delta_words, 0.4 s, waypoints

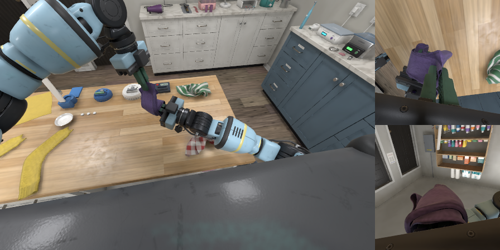R -144 352 345, -93 -16 34, -36 16 -92, 4. L -144 297 376, 19 98 -7, 33 0 94, 6. Base. Head -10 55. Camera 1380, 0 82 57, 100 0 0

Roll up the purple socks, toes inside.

R left 1 down 1 near 2 tipaway 0 close 4 L left 1 down 1 away 2 tipaway 1 tipleft 1 open 1 B500500500
